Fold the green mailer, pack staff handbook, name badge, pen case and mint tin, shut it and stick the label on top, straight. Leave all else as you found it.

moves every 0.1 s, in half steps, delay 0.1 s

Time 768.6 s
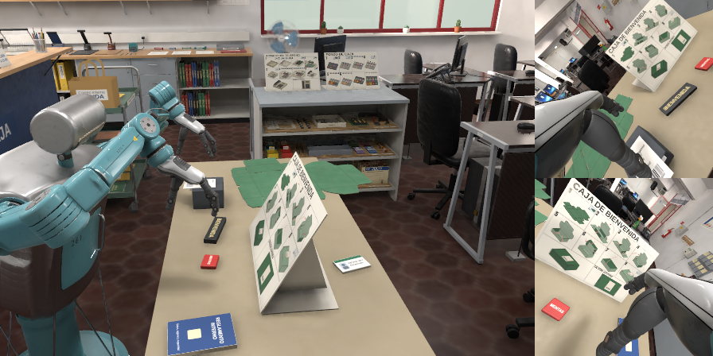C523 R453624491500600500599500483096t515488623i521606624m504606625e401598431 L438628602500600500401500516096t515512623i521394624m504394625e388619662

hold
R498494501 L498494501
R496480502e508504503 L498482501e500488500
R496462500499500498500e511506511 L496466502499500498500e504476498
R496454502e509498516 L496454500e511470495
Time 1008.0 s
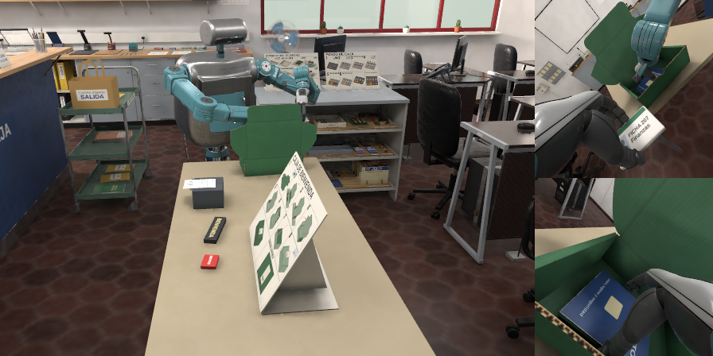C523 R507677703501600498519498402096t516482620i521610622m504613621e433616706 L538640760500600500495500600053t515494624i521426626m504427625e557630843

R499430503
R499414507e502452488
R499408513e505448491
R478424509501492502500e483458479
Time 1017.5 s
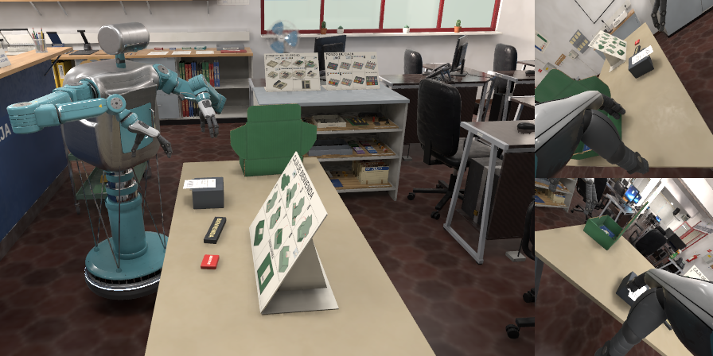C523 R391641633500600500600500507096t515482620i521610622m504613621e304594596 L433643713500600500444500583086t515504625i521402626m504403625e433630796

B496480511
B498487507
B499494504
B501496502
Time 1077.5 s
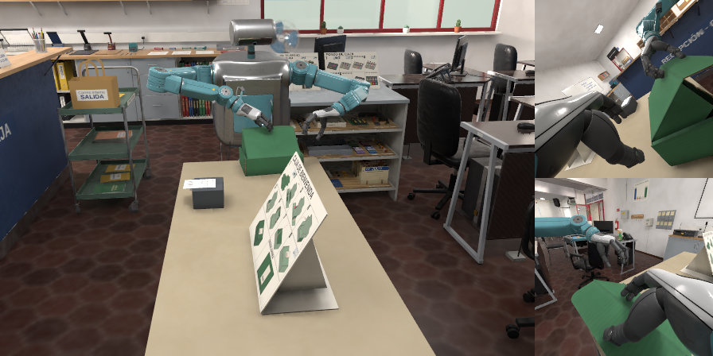C523 R497638720554577535560495420063t515508625i521586625m505586625e385586715 L546641692461590481579543544063t515492625i521414626m504415625e610611779

Rt499500499 L441544421506520467500
L430546436505520465500
Rm499499500 L418548454505518465500
L407550474504514472500
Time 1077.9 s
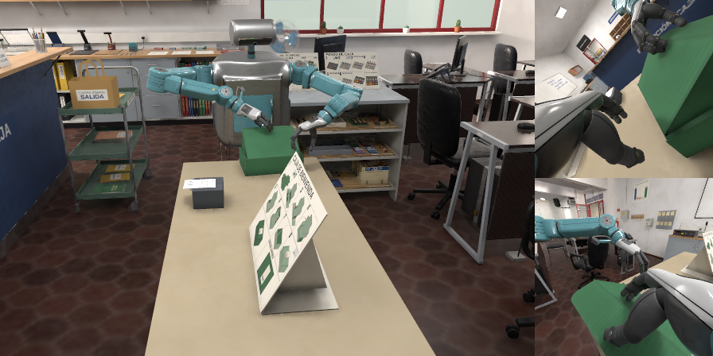C523 R497638720554577535560495420063t515508624i521586625m505586625e385586715 L533650677482598490592520532063t515492625i521414626m504415625e596612754

Rt500500501 L401550487501510482500e440504445
L404554504501506491500e452512464
L409556516e463522479
L436542518e476520490
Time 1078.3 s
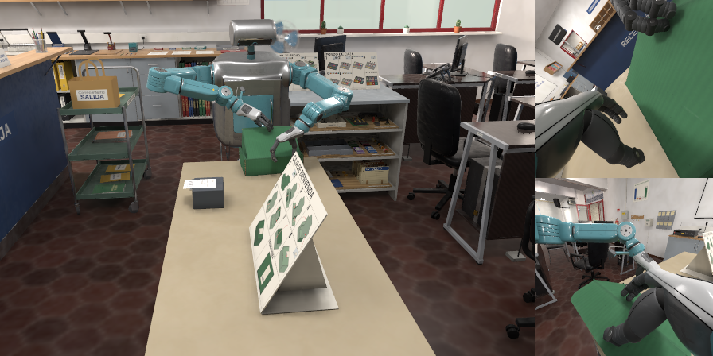C523 R497638719554577535560495420063t515508625i521586625m504586625e385586715 L514662676493600493596509526063t515492625i521414626m504415625e583613742

L472520510
hold
hold
hold
L500500506
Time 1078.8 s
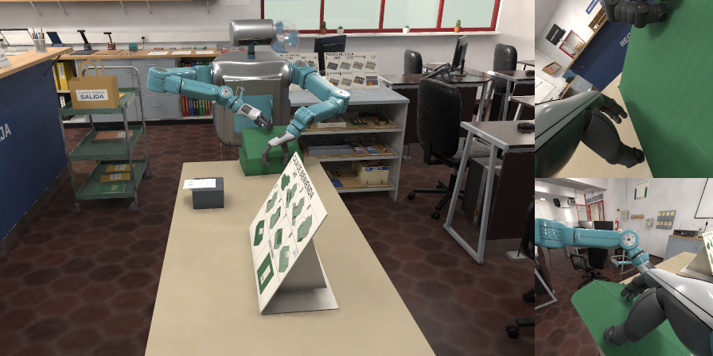C523 R497638719554577535560495420063t515508625i521586625m504586625e385586715 L508666678493599493596509526063t515492625i521414626m504415625e580615740

Rt500500499m500498500 L499500513
R500502500497500499500 L498500516
R502502499497500497500 L498500516
R501508497487500490500
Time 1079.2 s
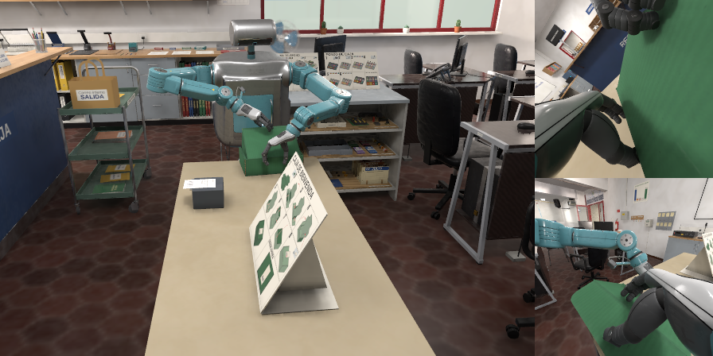C523 R497638719554577534560494420063t515507624i521586625m504585625e385587715 L508665680493599492596509526063t515492625i521414626m504415625e581616741

R500516494478500483500m501500500
R497520488475500482500t499501501m500501500
R500522485479500485500
R502522480485500489500t497503501m500501500
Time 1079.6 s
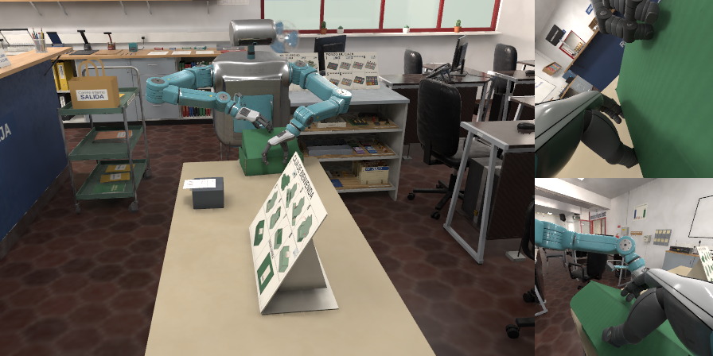C523 R497641718562575524558477422064t517506624i521586625m504585625e382598716 L508665681493599493596509526062t515492625i521414626m504415625e582616742

R503524475490500491500 Lt501501499
R504526472
R504526474497502497500t496505500e504518500
R505518481t495506500
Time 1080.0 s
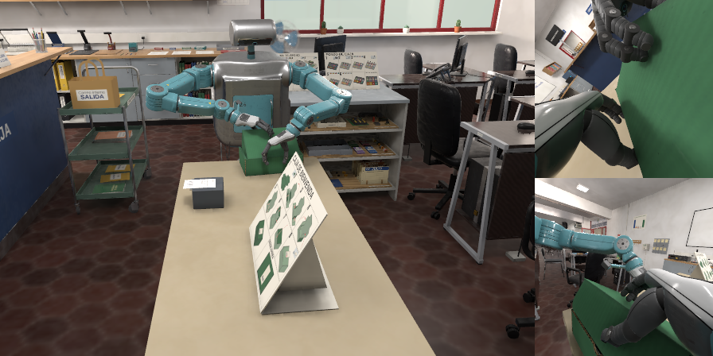C523 R498646713565573521557470424066t518505625i521586625m504585625e380606718 L508665681493599493596509526062t515492624i521414626m504415625e582616742

R502508488497500499500t495507499 Li500500499
Rt495507499
Rt495507499
Lt501501501i501498500
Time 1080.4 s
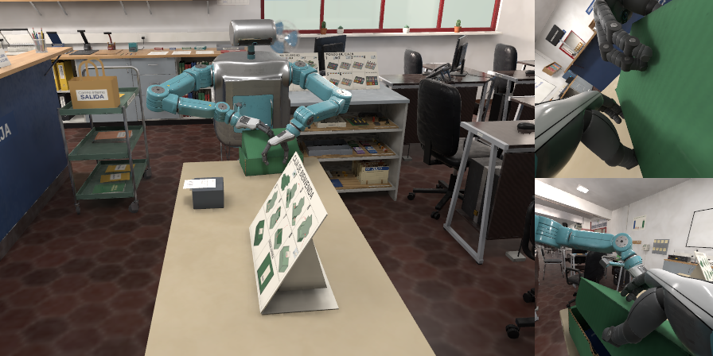C523 R498647712566573520557469424064t516507624i521586625m504585625e381606718 L508665681493599493596509526062t515492624i521415625m504415625e582616742

Rt495506500
hold
hold
R497508499491502495500 L499500503
